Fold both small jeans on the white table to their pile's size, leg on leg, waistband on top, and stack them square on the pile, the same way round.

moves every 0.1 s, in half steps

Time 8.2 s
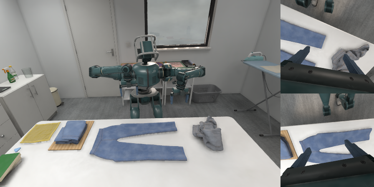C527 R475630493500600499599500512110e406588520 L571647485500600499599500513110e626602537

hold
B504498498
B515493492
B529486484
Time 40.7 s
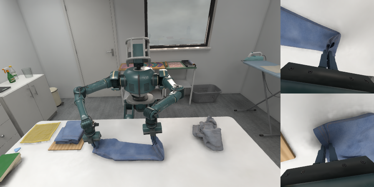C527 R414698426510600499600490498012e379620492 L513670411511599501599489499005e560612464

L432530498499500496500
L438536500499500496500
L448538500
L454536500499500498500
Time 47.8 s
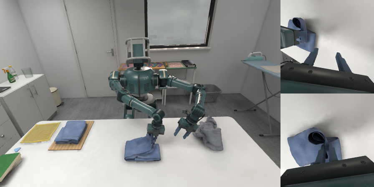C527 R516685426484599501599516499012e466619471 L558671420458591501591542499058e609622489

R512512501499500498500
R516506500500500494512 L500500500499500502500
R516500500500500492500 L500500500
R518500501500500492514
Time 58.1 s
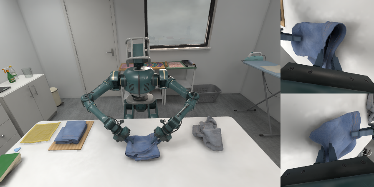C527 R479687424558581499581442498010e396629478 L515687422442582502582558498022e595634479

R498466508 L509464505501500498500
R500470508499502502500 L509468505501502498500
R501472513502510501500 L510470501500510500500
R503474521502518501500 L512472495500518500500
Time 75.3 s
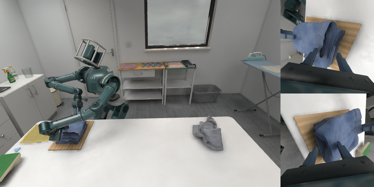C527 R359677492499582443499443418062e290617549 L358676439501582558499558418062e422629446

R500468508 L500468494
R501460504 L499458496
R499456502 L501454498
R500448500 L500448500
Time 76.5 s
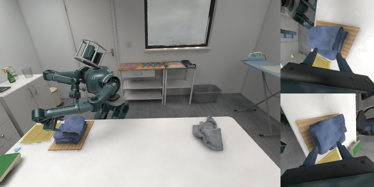C527 R359654493499582443498443418062e289602552 L358654438501582557499557418062e422618445

R500500494503486505500 L503502503497488495500
R501502490508474510497 L505504505492474490497
R501502490509468513500 L509504506491468487500
R501504490511466513497 L509504506491468487500
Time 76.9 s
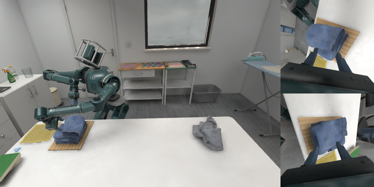C527 R359654492503584447515447417057e289602553 L359654439498584554515553417059e426618444

R501504490509468513500 L507504504491468487500
R503504490509468513500 L507504504491468487500
R502506492509468513500 L507506504491468487500e527488499
R500506494511466511495 L507506504491468487497e525488499
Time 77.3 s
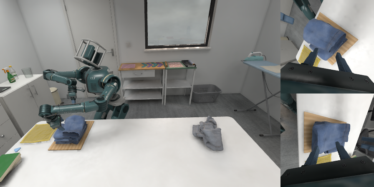C527 R359655490506588454539455419054e290601552 L360655440494588547538545420059e433617444

R500506494511466511500 L507508504492466485500
R500506494509466513500 L505508503492466485500
R499510496509468513500 L505508503491468487500
R499510496509468513495 L505508503489468487500
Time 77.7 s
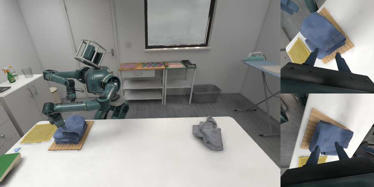C527 R359657489508592462561466428049e291601550 L362657440493592539561535429056e437616444

R499510496509468513500 L506510502489468487500
R501510496509466513500 L506512502491468487500
R499510498511466513500 L506512502491468487497
R498512499511468513496 L506512502492468485500
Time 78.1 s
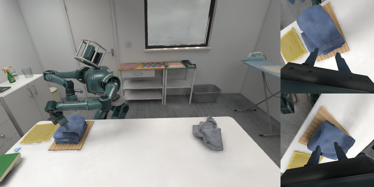C527 R359659488507596471579477443044e293602547 L363659441493595531579524443053e439615444

R498512499509468513500 L504512501491468487500
R498512499509468513497 L504512501491468487500
R500512500509468511500 L504512501491468487500
R500514500509466513500 L504514501491468487497e500492500
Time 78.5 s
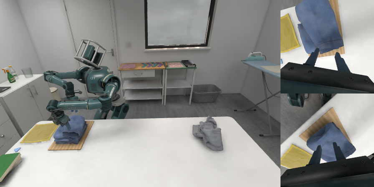C527 R359661488504598480592488462037e296602544 L364661441496597523592513462053e440614444

R498514501509466513500 L504516501492468485500e494488500
R498516501509470513500 L502516501491470487500
R499522502506482508500 L500522500494480492500
R500528500501492502497 L499526502
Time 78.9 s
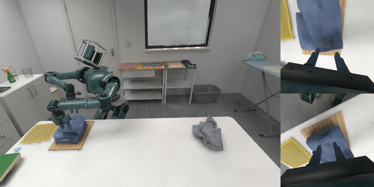C527 R358665488500599486598498481037e299603541 L364665441500598517598503481050e439613444

R499538502 L501536502
R499546502e499514498 L501540502
R499548502500502500500e504516493 L502542501
R501544502 L500538500
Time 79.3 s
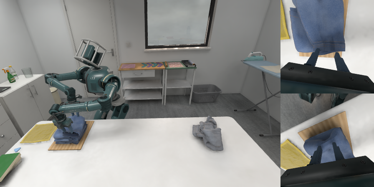C527 R358674488500599486598498482034e299606540 L364673442500598517598503481050e439616444

R501538504 L500532500
R501532504 L500526500
R500526506 L501522498
R500524508 L501518498
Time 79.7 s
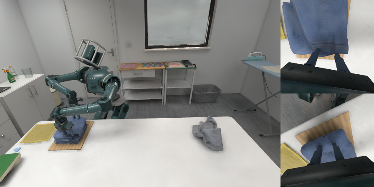C527 R358681489500599486598498481034e298610540 L364679441500598517598503481050e439619443

R500514506 L500510500
hold
hold
hold
hold
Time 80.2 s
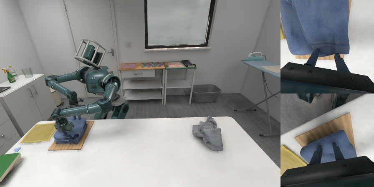C527 R358683490500599486598498481034e298611540 L364680441500598517598503481050e439619443

R499486502 L500488500
R499472502 L501476498
R499460502 L499466498
R499454502500500500506 L501462498
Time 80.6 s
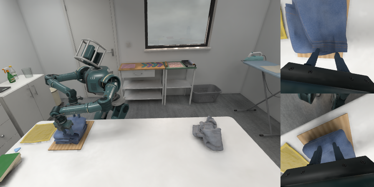C527 R358677490500599486598498481036e298609541 L364675441500598517598503481050e439618443

R496446501502500501500 L501456498498502499500
R494440498502502499505 L505450497496502501500
R490432497504504499500 L507444496494502500500
R485426496504504501505 L512438493494502500500
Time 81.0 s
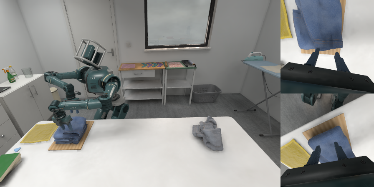C527 R357663490500599488598498479049e297603542 L366664440500599514598503480050e440614444

R481420495 L514432493494504500500e514466504
R481420495502502499500 L514432493494504500500
R488448497502502499500 L510454494
R497480497
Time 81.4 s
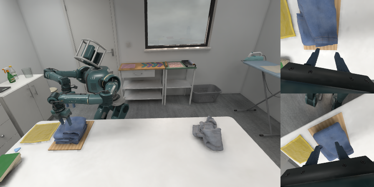C527 R354650490500599489597498478050e297596545 L368653439500599511597502478050e442608444

R501500498
L500502500
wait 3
R500502500
hold
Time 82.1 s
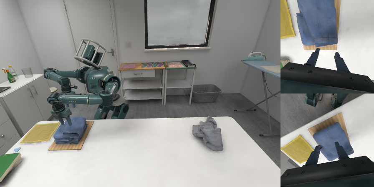C527 R354650489500599490597498478050e297596545 L368653439500599511597502478050e442608444

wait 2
B500501501
B499503503
B499505506
B498508509
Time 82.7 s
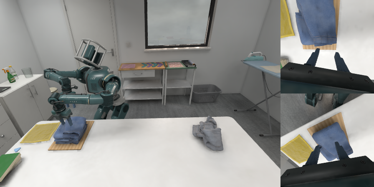C527 R355650488500599489598498479050e298596544 L370653438500599511598502479050e444608444

B498511513
B497514516
B497517520
B496519522
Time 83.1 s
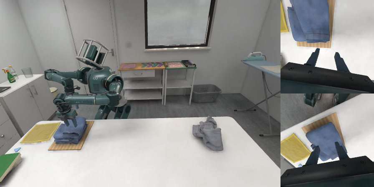C527 R364650484501599490599498483050e304596536 L381653434500599511599502483050e455608443

B496522525
B495524528
B494526531
B494528534
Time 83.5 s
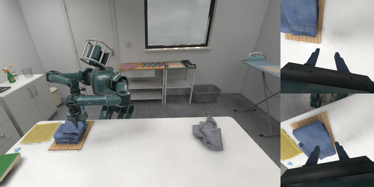C527 R379651476501599490600498491050e316596524 L400653428499599511600502491050e473608443

B493531536
B493533538
B492534540
B492535542
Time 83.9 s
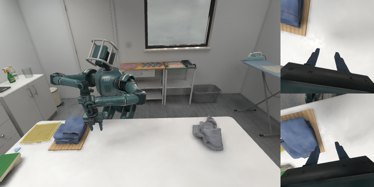C527 R402650468502599490600498502050e334596508 L428653422497599510600502502050e499608445

B492537543
B492538545
B491539546
B491540547
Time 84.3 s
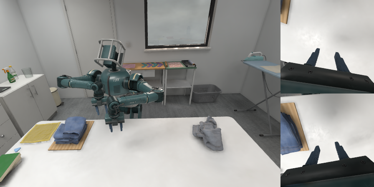C527 R429651461504599490599498515050e356596492 L461653419496599510599502515050e528608451

B491541547
B490541548
B490541549
B490541549
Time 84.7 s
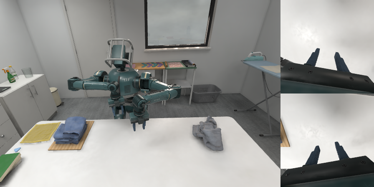C527 R460651458505599491596498529050e383596479 L497653421495599509596502529050e559608462

B491541548
B491541548
B491540547
B491539546
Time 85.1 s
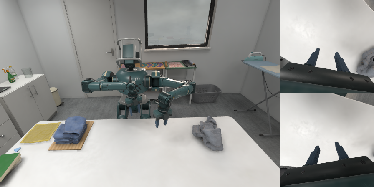C527 R490651459506599492591498542050e411596469 L532653428493599509591502542050e588608477

B491538545
R500500500 B492537544
B492536542
B492535540
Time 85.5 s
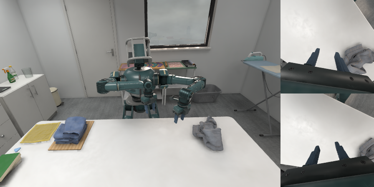C527 R518651464507599493585498553050e438596464 L563653438492599508585502553050e612608495

B493533538
B493530536
B494528534
B494527532
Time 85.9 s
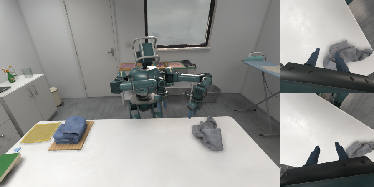C527 R540651471508599493579498562050e461596462 L588653450492599507579502562050e631608511

B495525529
B495522526
B496519523
B497517520
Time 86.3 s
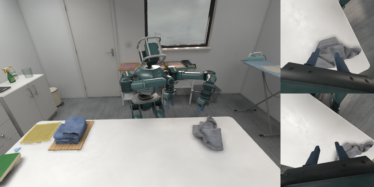C527 R556651477508599494574498568050e478596462 L605653460491599506574502568050e643608525

B498515517
L500500500 B498512513
B498509510
B498506507
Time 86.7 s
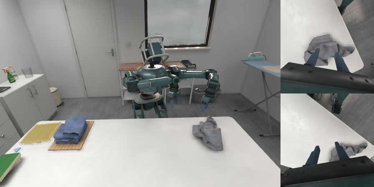C527 R564651481509599494571498571050e487596463 L614653466491599506571502571050e649608532

hold
hold
hold
hold
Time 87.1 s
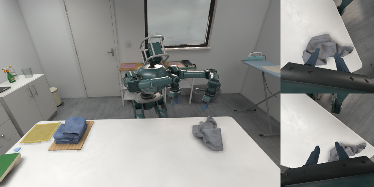C527 R565651482509599494570498571050e488596463 L615653467491599506570502571050e650608533

hold
R482500468505504497500 L490502506500512494500
R461500438510510494503 L478502511501526488500
R451500422510514492500 L474504512502532484500
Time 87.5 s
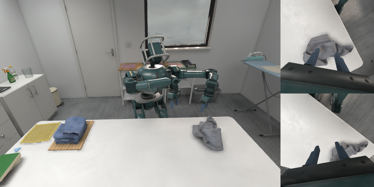C527 R561651476511599497573494569053e481598462 L613653469496600506576499565050e649608532

R454500425510512494500 L477508510502532484500
R459500429510512494500 L480512511500530484500
R461500429510512494504 L480512511500530485503
R462500432510512492500 L481514509502532486500
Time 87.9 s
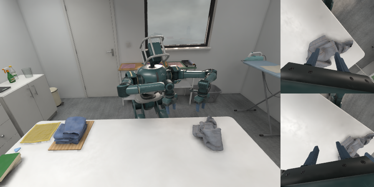C527 R552650460515599504578486561057e468603460 L609655471509599506588489546053e647607529

R465500437510512492500 L483516508502532484500
R471500440512512495500 L486520507502530484500
R474500443512512495503 L486520507502530486500
R479498449510512494500 L490522506502530486500e492496490
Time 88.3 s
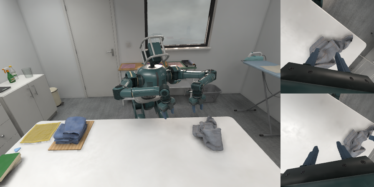C527 R546650448521597511582477553060e462607460 L605659472521598504594479525053e645607526

R482500452508512494500 L491522504500530484503
R488500453506514491500 L493522502500530484500
R492500454505514489503 L493526502502532486500
R493500457506514487500 L496528501502532486500
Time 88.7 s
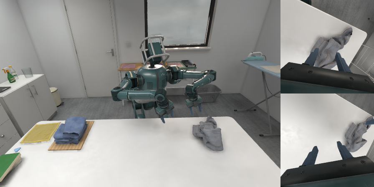C527 R543650438528595513585469543063e459609460 L604664473532595499595468503056e643607523

R493502459506514487500e485508502 L498526499500530484500
R493502459503514488500 L499526498500530484500
R494502461503514488503 L501528498502530486500
R495504464503514488500 L502534499501522490500
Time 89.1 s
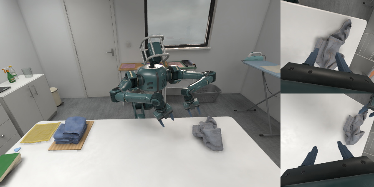C527 R541651429537592513585460534066e456611460 L603670473542590491589457483056e642608521

R495504464504514486500 L502536499500514494500
R497504464504514486500 L502542499499510496500
R498504468505514489500 L503546497499510496500
R500504471505514489500 L507554498499510496500
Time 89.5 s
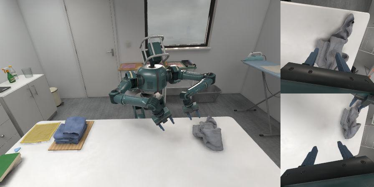C527 R540652422547588512584452524066e455614461 L604678472545588487585453475056e641612520

R499504473504514486504 L507556496497510495500e497520495
R499506475504514486500 L509560496497508495500e497518495
R499506479503512488500 L510556494499508496500e497522495
R501504488502508492500 L507536498501506498500
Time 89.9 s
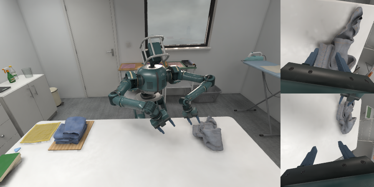C527 R540653417555583510581444514070e453617461 L606690471547587483581450470056e641617519

L502514499
R500498500500500500500
hold
R500500500
